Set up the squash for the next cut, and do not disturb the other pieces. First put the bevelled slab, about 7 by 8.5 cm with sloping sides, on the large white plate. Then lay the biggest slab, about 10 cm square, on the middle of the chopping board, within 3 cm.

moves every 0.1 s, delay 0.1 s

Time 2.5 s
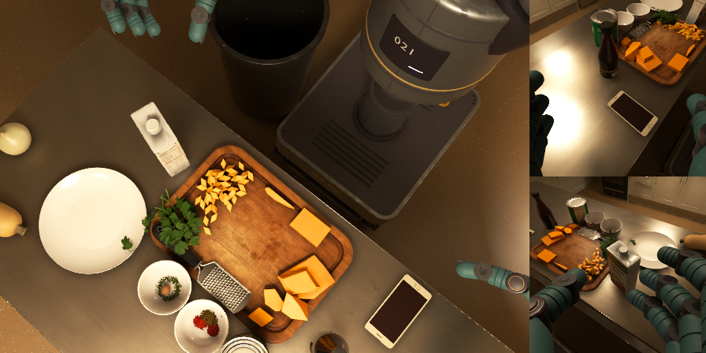C576 R457701373491551414401503512076t500440738i537568739m500544740r463524738e507555465 L595724236417555499498499600202t500620732i537383734m500383734r463383734e675581294

R508495459508496492500t500508497i500496499m500495498r500488496
R511493452509496492500t500508497i500496499m500496498r500488496
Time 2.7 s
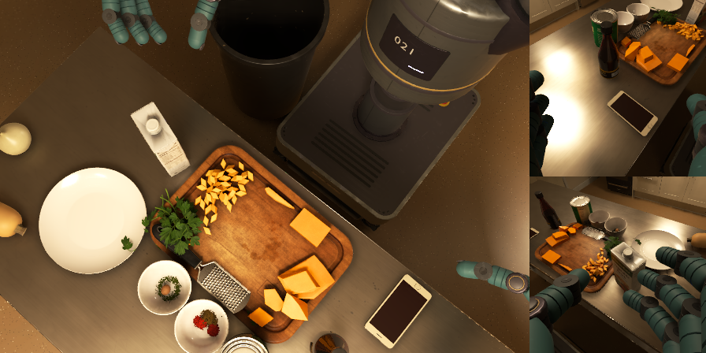C576 R458701366496554416401508510068t500445736i537566738m500541739r463517736e507555463 L595724236417555499498499600202t500620732i537383734m500383734r463383734e675581294

R512491451510497493500t500508497i500496499m500496498r500488495
R514492452510498494500t500507497i500496499m500496498r500488495
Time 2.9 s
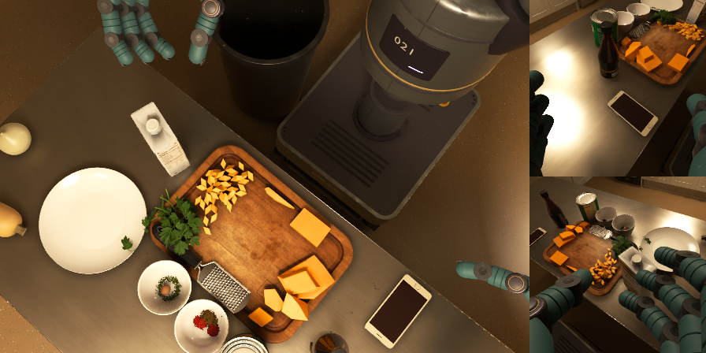C576 R460700356502560420401514508061t500450735i537563737m500539737r463509733e508554460 L594724235417555499498499600202t500620732i537383734m500383734r463383734e675581294

R514492453509498495500i500497499m500496498r500489495
R514494454508499496500i500497498m500497498r500489494
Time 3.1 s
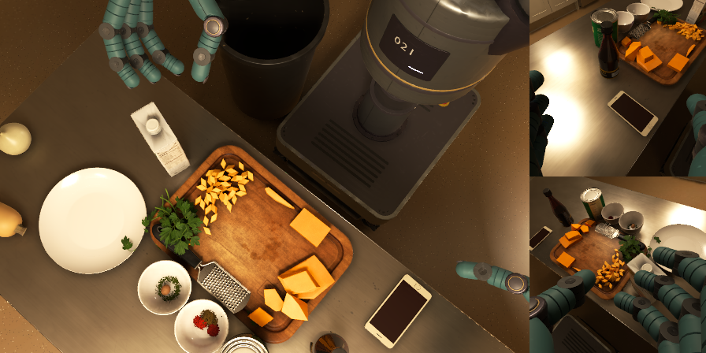C576 R463699347506565425402518508054t500454733i537561737m500536736r463502730e508553456 L594724235417555499498499600202t500620732i537383734m500383734r463383734e675581295

R514495454508500497500i500497498r500489494
R515498453508501497500r500489494
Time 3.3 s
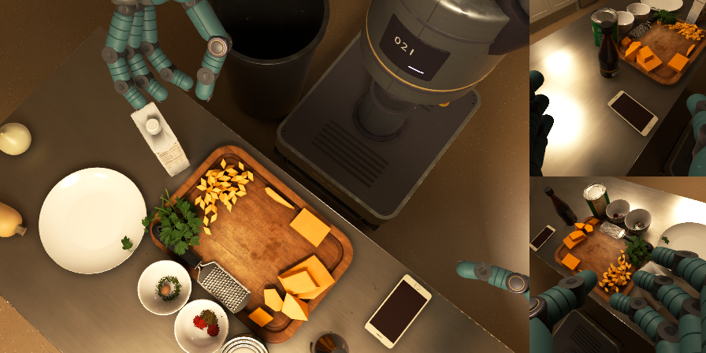C576 R466698337509569429402521508051t500455732i537559735m500534735r463495726e507553451 L595724235417555499498499600202t500620732i537383734m500383734r463383734e675581295

R517501452508502497500i500499500r500489494
R518505449507503498500r500490493
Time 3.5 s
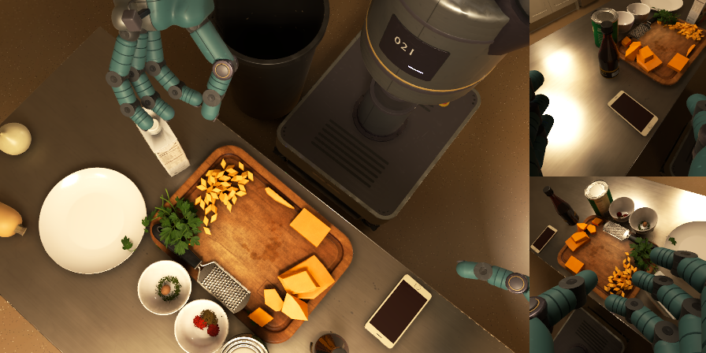C576 R469699327511574433403523509050t500455732i537558735m500534735r463489723e506554445 L595724235417555499498499600202t500620732i537383734m500383734r463383734e675581295

R519509448507504499500r500490493
R521515448506505500500r500491493
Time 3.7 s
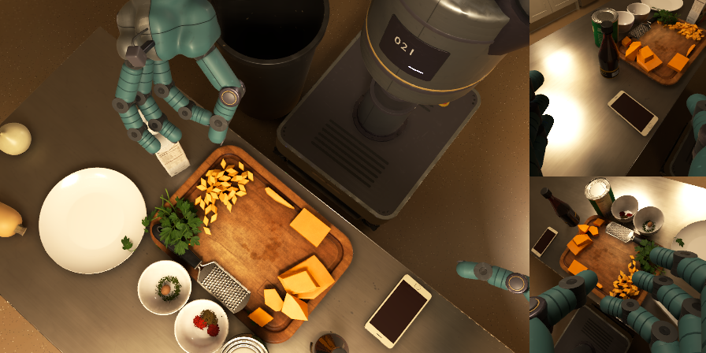C576 R471700320511576436404524512050t500455732i537558735m500534735r463484720e505554441 L595724235417555499498499600202t500620732i537383734m500383734r463383734e675581295

R522519450506506501500r500493494
R522524453505508503500r500496495
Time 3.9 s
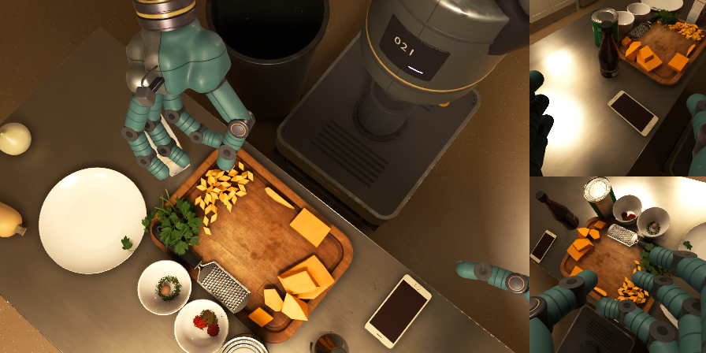C576 R475703309510579440404524515050t500455732i537557735m500534735r463478715e505555431 L595724235417555499498499600202t500620732i537383734m500383734r463383734e675581295

R522527455504510505500r500497496
R524532460503513506500r500498496
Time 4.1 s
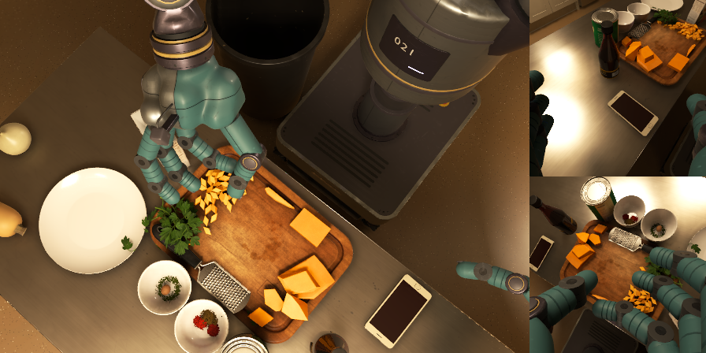C576 R479708299507582443405522521050t500455732i537557735m500534735r463474712e506556419 L595724235417555499498499600202t500620732i537383734m500383734r463383734e675581295

R526534464502515508500r500498496 L500498502
R528533472501517509500r500498496
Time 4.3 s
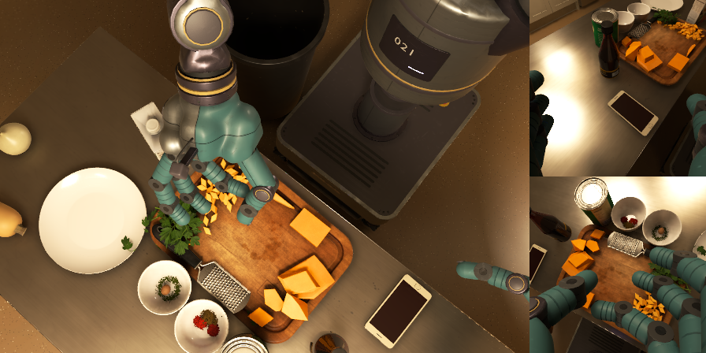C576 R484714290500584445406519529050t500455732i537557735m500534735r463473709e510558407 L595724235417555499498499600202t500620732i537383734m500383734r463383734e675581295

R529530480500519509500r500498496
R530526488499520508500r500498496
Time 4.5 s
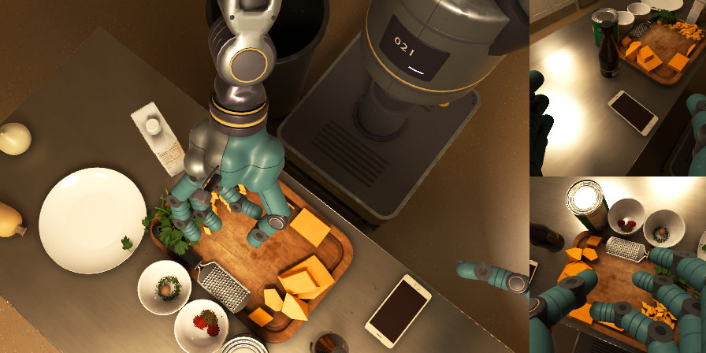C576 R490723282487584448410512542050t500455732i537557735m500534735r463471706e519561391 L595724235417555499498499600202t500620732i537383734m500383734r463383734e675581295

R531523493499520508500r500498496
R532522497499519507500r500498496
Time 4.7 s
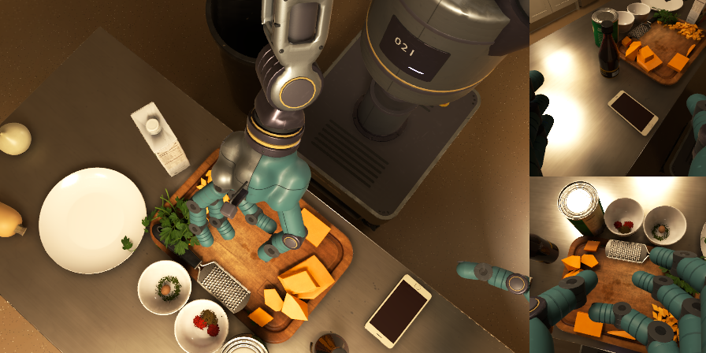C576 R496728279475583450416508554050t500455732i537557735m500534735r463470703e526563382 L595724235417555499498499600202t500620732i537383734m500383734r463383734e675581295

R532520497499519507500r500498496
R531519498498519507500r500498496e542522454
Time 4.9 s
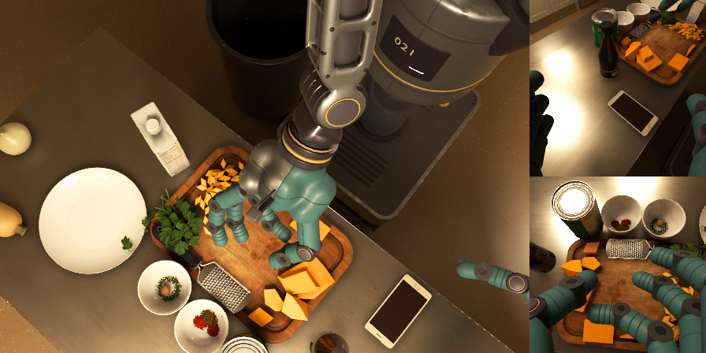C576 R502732277465581453424504564050t500455732i537557735m500534735r463469701e534566373 L595724235417555499498499600202t500620732i537383734m500383734r463383734e675581295

R530518496498519507500r500499496e544525455
R528517495497519507500r500499496
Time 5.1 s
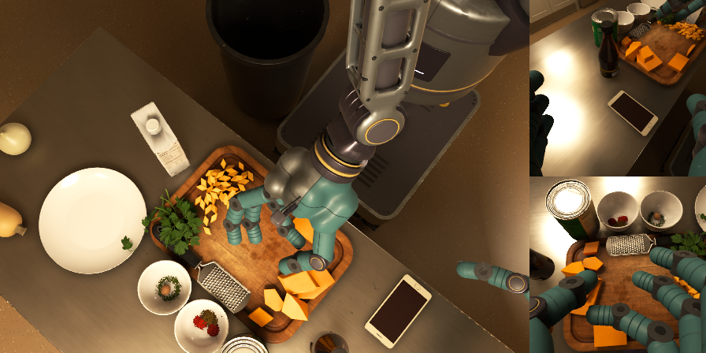C576 R508735276455578457433502574050t500455732i537557735m500534735r463468698e542570365 L595724235417555499498499600202t500620732i537383734m500383734r463383734e675581295

R526516492497519507500r500499496
R526515488497519507500r500499496
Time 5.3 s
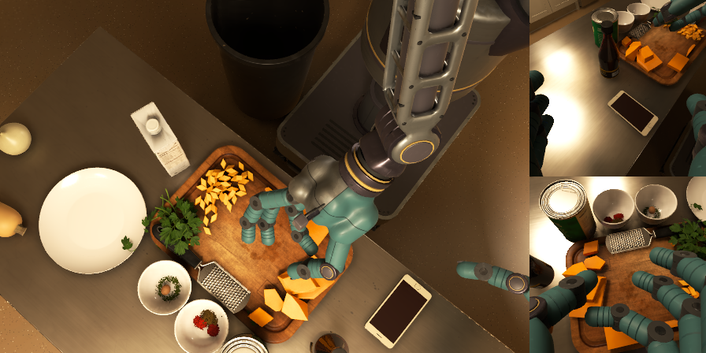C576 R513738274446575462443501582050t500455732i537557735m500534735r463467696e552576357 L595724235417555499498499600202t500620732i537383734m500383734r463383734e675581295

R524516484497519506500r500499496
R522516483497517504500r500499496
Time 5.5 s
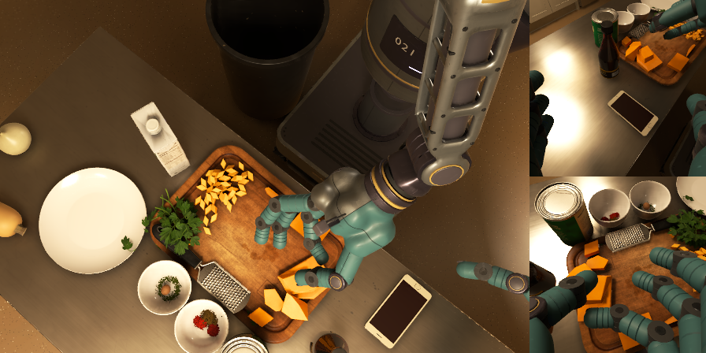C576 R518741271438572468454500589050t500455732i537557735m500534735r463467693e560583350 L595724235417555499498499600202t500620732i537383734m500383734r463383734e675581295

R520515484497515503500r500499496
R515511489498511502500r500499496
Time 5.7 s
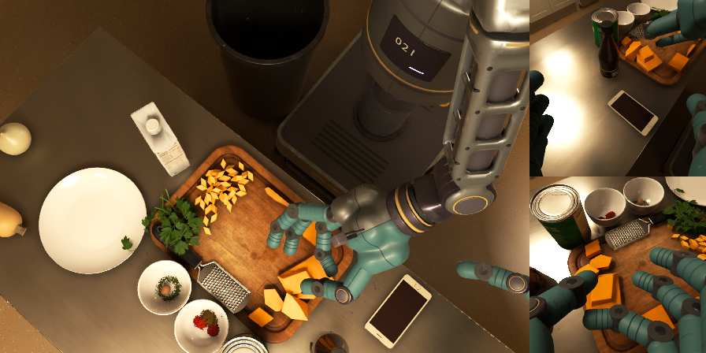C576 R522745268433569475466501594050t500455732i537557735m500534735r463466690e565590345 L595724235417555499498499600202t500620732i537383734m500383734r463383734e675581295

R511508494498507501500r500499496
R505503498r500499496
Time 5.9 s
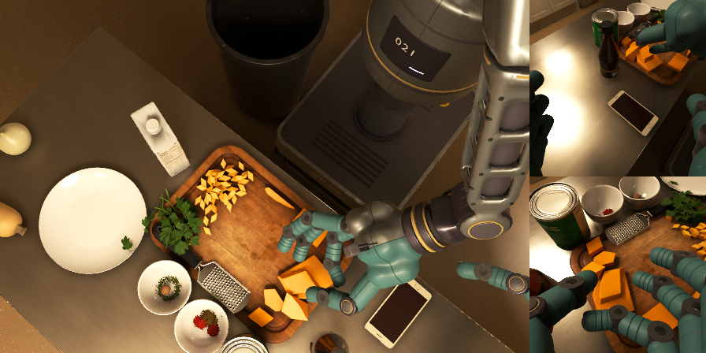C576 R525747266430568480474501596050t500455732i537557735m500534735r463465688e568595342 L595724235417555499498499600202t500620732i537383734m500383734r463383734e675581295

Rr500499496
Rr500499496
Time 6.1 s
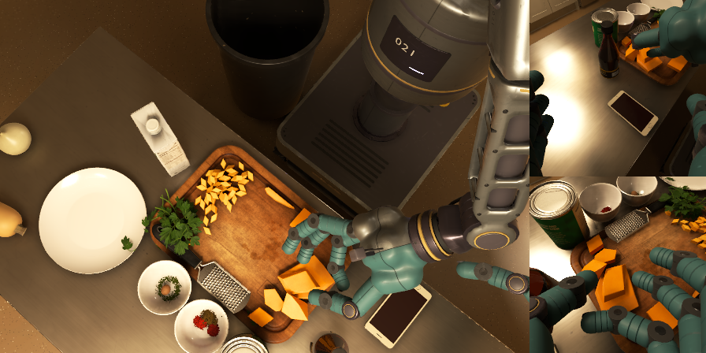C576 R526748265429568481475502597050t500455732i537557735m500534735r463465685e568596341 L595724235417555499498499600202t500620732i537383734m500383734r463383734e675581295

Rr500499496
Rr500500496
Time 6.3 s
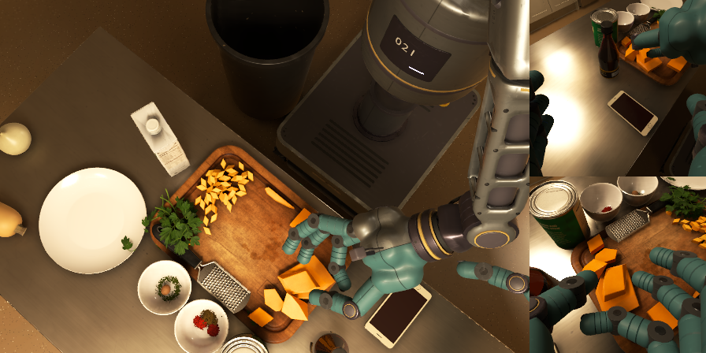C576 R526748265429568480475502597050t500455732i537557735m500534735r463464684e568596341 L595724236417555499498499600202t500620732i537383734m500383734r463383734e675581295

Rr500500496
Rr500500496
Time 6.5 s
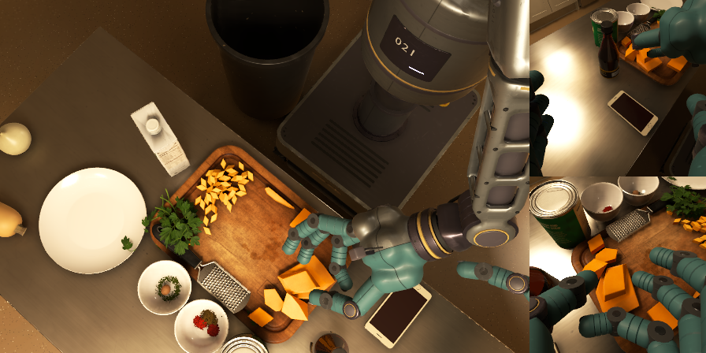C576 R526748265430568480474502597050t500455732i537557735m500534735r463464680e568595341 L595724235417555499498499600202t500620732i537383734m500383734r463383734e675581295

R499498502r500500496
Rr500500496
R499498502r500500496
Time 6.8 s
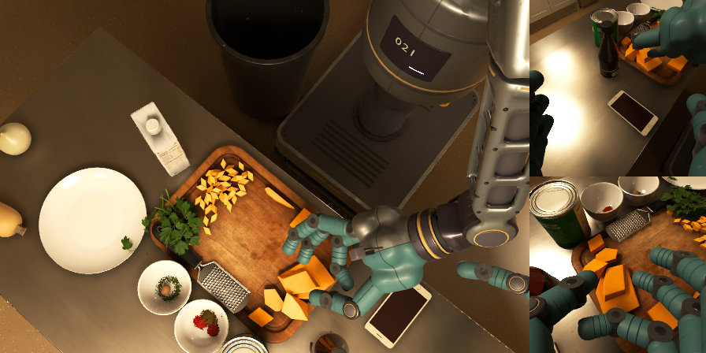C576 R526748265430568480474502597050t500455732i537557735m500534735r463464676e568595342 L595724235416555499499499600202t500620732i537383734m500383734r463383734e675581295

Rr500500496
Rr500500496
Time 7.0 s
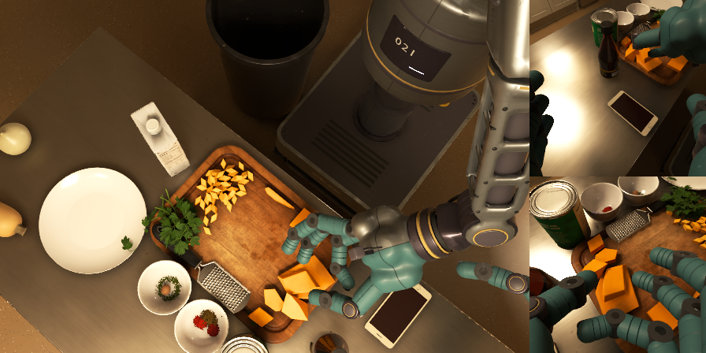C576 R526748265430568480474502597050t500455732i537557735m500534735r463464672e568595342 L595724235417555500499499600202t500620732i537383734m500383734r463383734e675581295

Rr500500496
R498502501r500500496
R496509500r500500496
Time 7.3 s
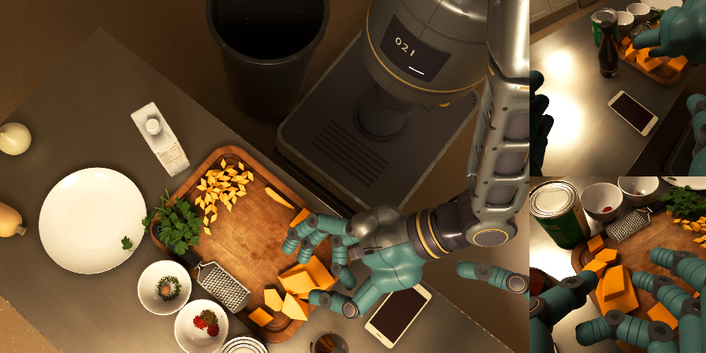C576 R526748265430568480474502597050t500455732i537557735m500534735r463464670e568595342 L595724235416555500499499600202t500620732i537383734m500383734r463383734e675581295

R494519499499500499500r500500496
R494526499r500500496
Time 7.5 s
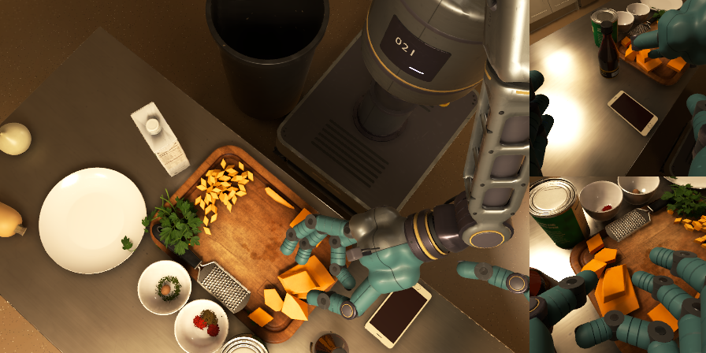C576 R524752264430568480474502597050t500455732i537557735m500534735r463464667e568598340 L595724235417555499498499600202t500620732i537383734m500383734r463383734e675581295

R496525500499499499500r500500496
R498519501r500500496
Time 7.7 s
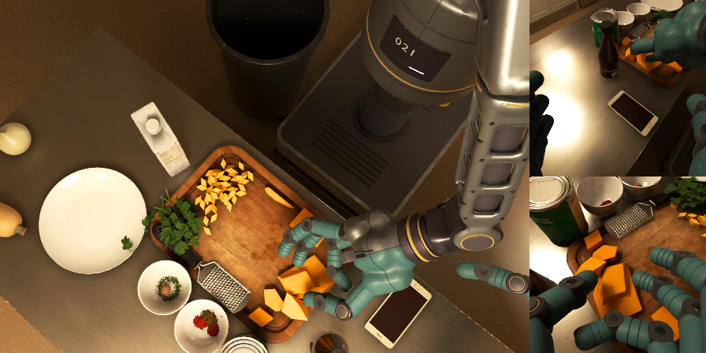C576 R523758264430568479474503597050t500455732i537557735m500534735r463464664e568602338 L595724235417555499498499600202t500620732i537383734m500383734r463383734e675581295

R500511503498499499500r500501496
R499506507497500499500r500501496
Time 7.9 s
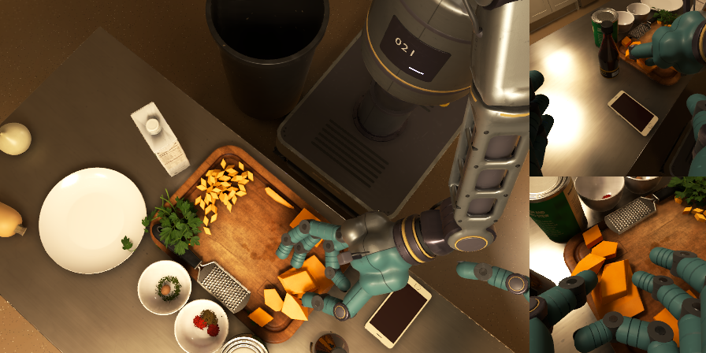C576 R523760264430568479474503596050t500455732i537557735m500534735r463464662e568604337 L595724235417555499498499600202t500620732i537383734m500383734r463383734e675581295

R498504510495500498500r500501496
R497503512491500498500r500501496
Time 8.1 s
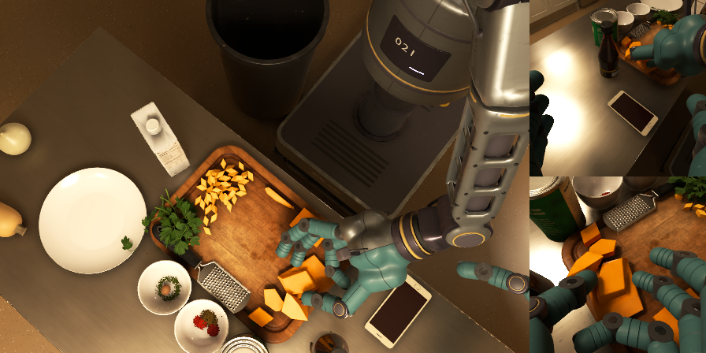C576 R523762265431568476474507596050t500455732i537557735m500534735r463465659e568604337 L595724235416555499499499600202t500620732i537383734m500383734r463383734e675581295

R496504511487500497500t500501500
R498505509484500496500
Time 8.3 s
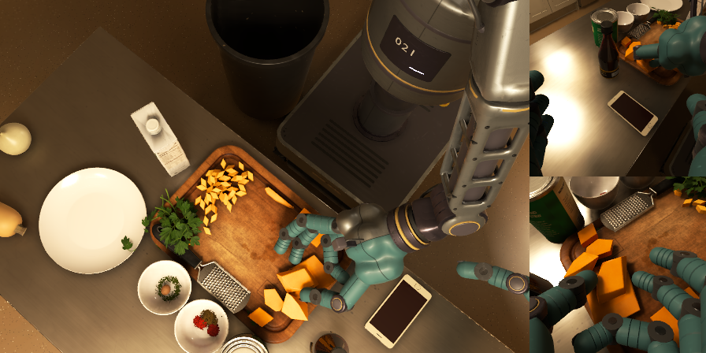C576 R522763267432567470474516595050t500455732i537557735m500534735r463465656e570602338 L595724235416555500499499600202t500620732i537383734m500383734r463383734e675581295

R499503506488500496500
R501501504e503501500
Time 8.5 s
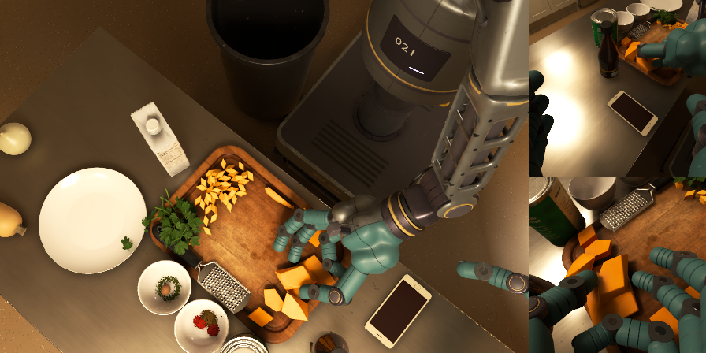C576 R522764268434566465475525594050t500456732i537557735m500534735r463465656e570602338 L595724235416555500499499600202t500620732i537383734m500383734r463383734e675581295

R499498502499500499500
hold
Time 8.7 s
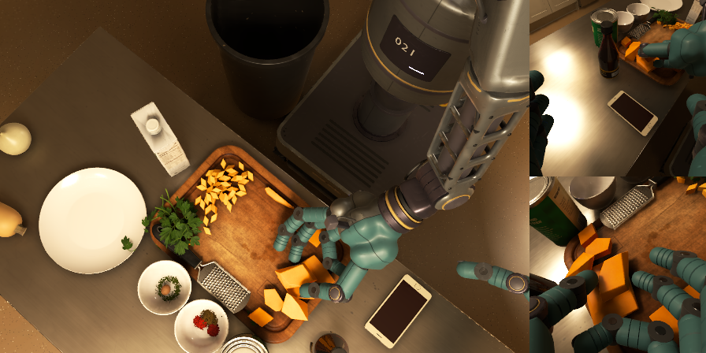C576 R522764268435566463475527593049t500456732i537557735m500534735r463465656e571602338 L595724235417555500499499600202t500620732i537383734m500383734r463383734e675581295

hold
Rt500510500
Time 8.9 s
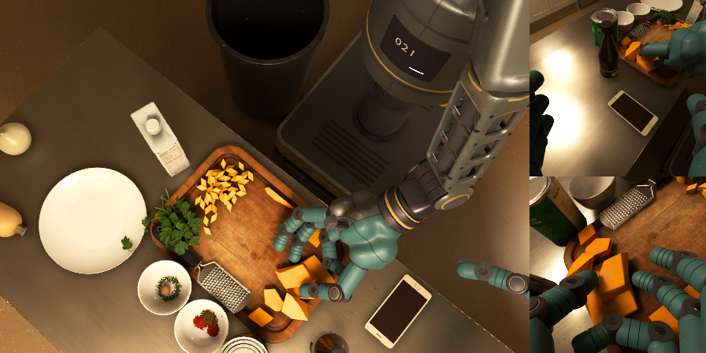C576 R522764268435566463475527593049t500456732i537557735m500534735r463465656e571602338 L595724235416555500499499600202t500620732i537383734m500383734r463383734e675581295

hold
Rt500510500
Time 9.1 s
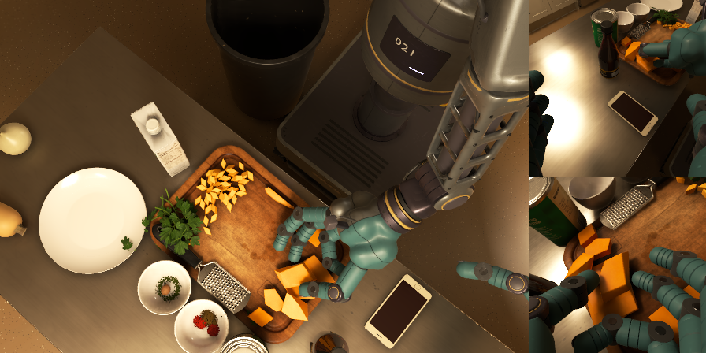C576 R522764268435566463475527593044t500462732i537557735m500534735r463465656e571602338 L595724235417555499499499600202t500620732i537383734m500383734r463383734e675581295

Rt500509499
Rt500510499m500498500
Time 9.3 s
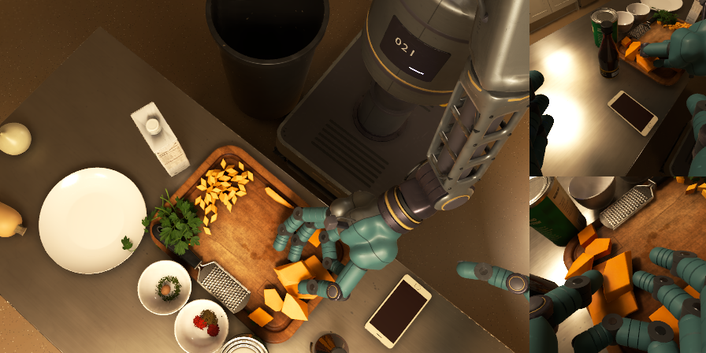C576 R522764268435566463475527593042t500464733i537557735m500535735r463465656e571602338 L595724235416555499499499600202t500620732i537383734m500383734r463383734e675581295

Rt500510498m500496500
Rt500509497m500494499
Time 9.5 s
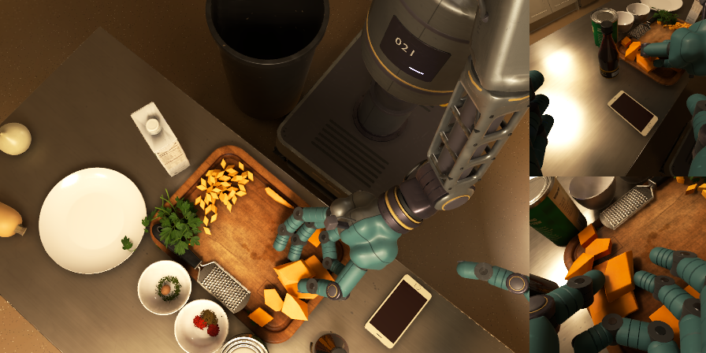C576 R522764268435566463475527593041t500467733i537557735m500537735r463465656e571601338 L595724235416555499499499600202t500620732i537383734m500383734r463383734e675581295

Rm500491498
Rt500506496m500488497
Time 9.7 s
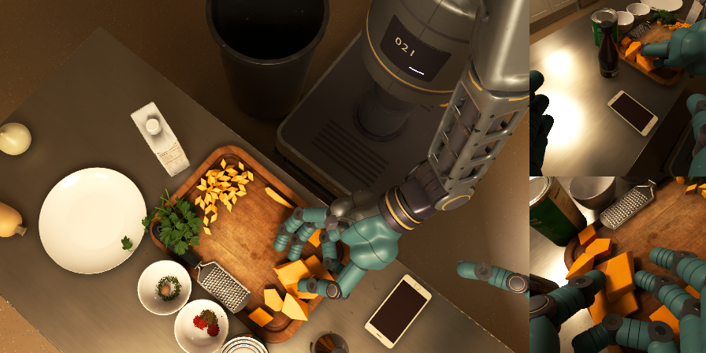C576 R522764268435566463475527593041t500468732i537557735m500537736r463465656e571601338 L595724235416555499499499600202t500620732i537383734m500383734r463383734e675581295

Rt500504496
hold
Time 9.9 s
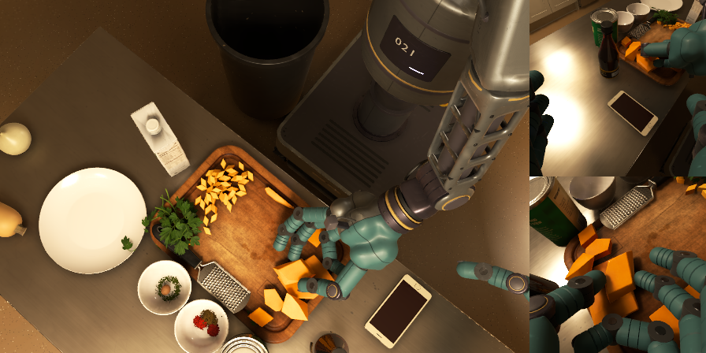C576 R522764268435566463475527593041t500468731i537557735m500536735r463465656e571601338 L595724235416555499499499600202t500620732i537383734m500383734r463383734e675581295

hold
hold
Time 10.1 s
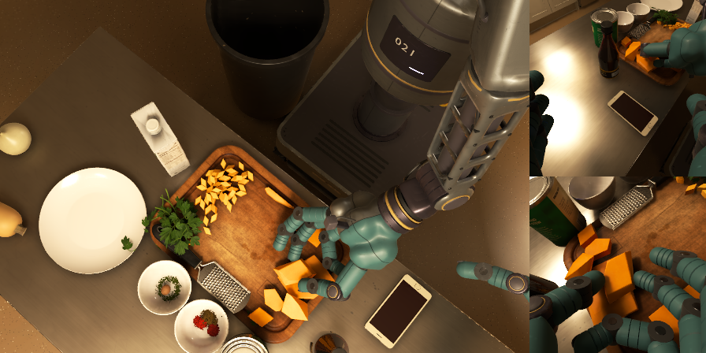C576 R522764268435566463475527593041t500466730i537557735m500535735r463465656e571602338 L595724235417555499499499600202t500620732i537383734m500383734r463383734e675581295

R500495501
R500490501
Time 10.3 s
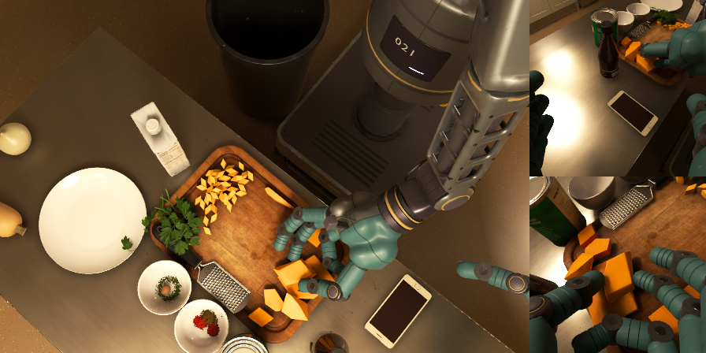C576 R522764268435566463475527593041t500466730i537557735m500535735r463465656e571601338 L595724235417555499499499600202t500620732i537383734m500383734r463383734e675581295

R499481501
R497474502
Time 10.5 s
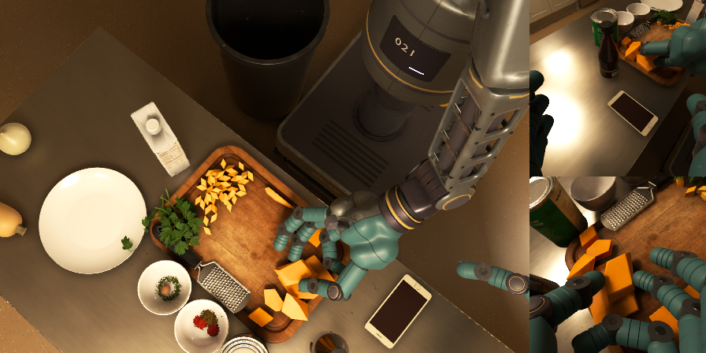C576 R522761268435566463475527593039t500467730i537557735m500534735r463465656e570599340 L595724235416555500499499600202t500620732i537383734m500383734r463383734e675581295

R494467503
R491466505
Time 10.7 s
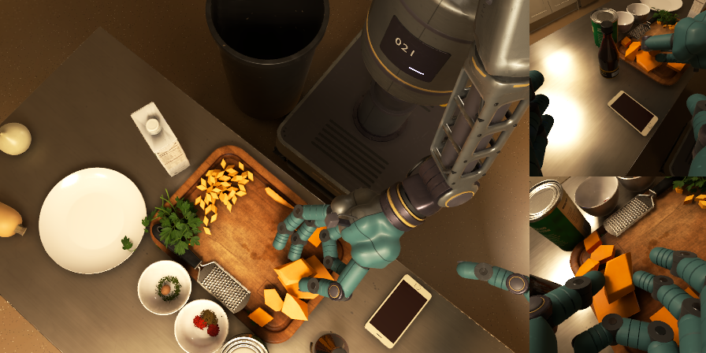C576 R521757268435566463475527593039t500467730i537557735m500534735r463465656e570597341 L595724235416555500499499600202t500620732i537383734m500383734r463383734e675581295

R491471505
R492479503
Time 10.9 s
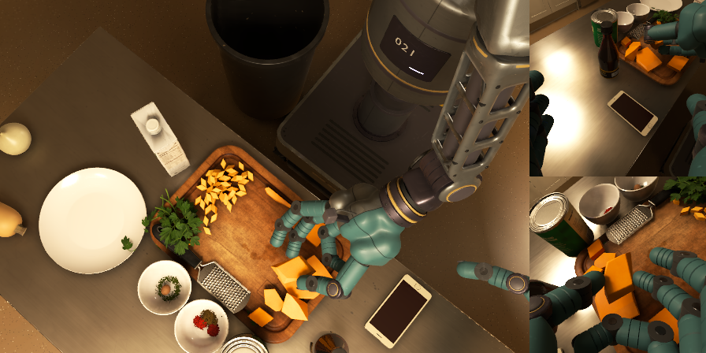C576 R519749269435566463474527593039t500467730i537557735m500534735r463465656e567589346 L595724236416555500499499600202t500620732i537383734m500383734r463383734e675581295

R496489502
hold
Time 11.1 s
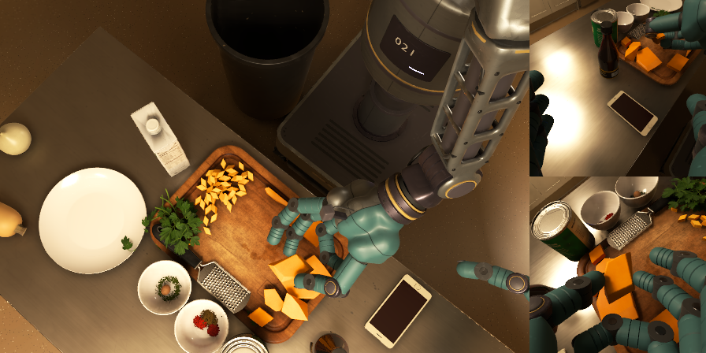C576 R518747270435567463475527593039t500467730i537557735m500534735r463465656e566587347 L595724236416555500499499600202t500620732i537383734m500383734r463383734e675581295

hold
hold
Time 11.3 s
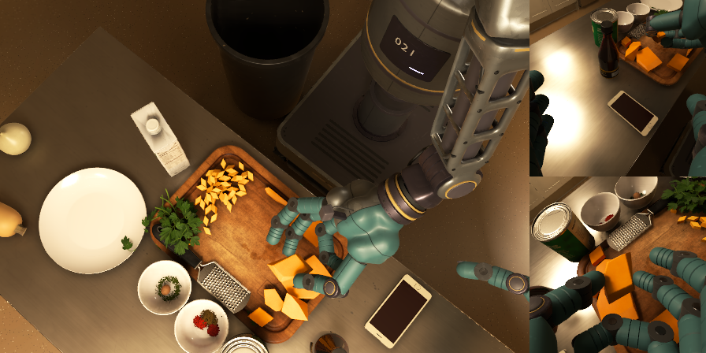C576 R518747269435566463475527593039t500467730i537557735m500534735r463465656e566587347 L595724235416555500499499600202t500620732i537383734m500383734r463383734e675581295

R500498502499500501500
hold
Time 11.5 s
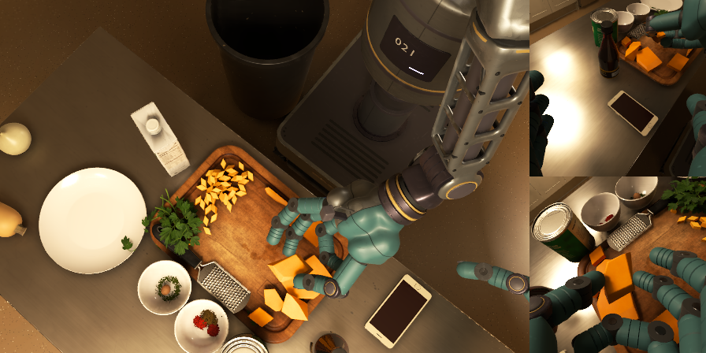C576 R518747269435566463475527593039t500467730i537557735m500534735r463465656e566587347 L595724235416555500499499600202t500620732i537383734m500383734r463383734e675581295

R500498502
hold
